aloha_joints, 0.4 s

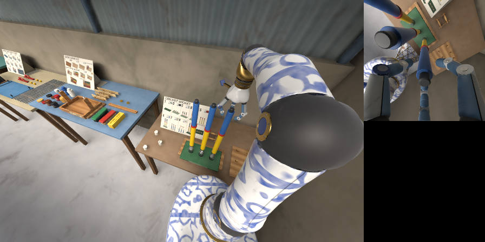R joints -19 4 -31 98 2 79 73, 436 -67 512, 0 0 -100, 7 -100 0, 55, tips 0 -35 146, 31 18 146, -31 18 146. Torso joints 576. Base. Camera 19 153 918, 66 2 -75, 2 -100 0
[-0.335, 0.069, -0.544, 1.703, 0.040, 1.377, 1.282, 0.39, 0.000, -0.035, 0.146, 0.031, 0.018, 0.146, -0.031, 0.018, 0.146, 0.576, 0.000, 0.000, 0.000]

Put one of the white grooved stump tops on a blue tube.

[-0.325, 0.069, -0.540, 1.508, 0.039, 1.572, 1.283, 0.39, 0.000, -0.035, 0.146, 0.031, 0.018, 0.146, -0.031, 0.018, 0.146, 0.576, 0.000, 0.000, 0.000]
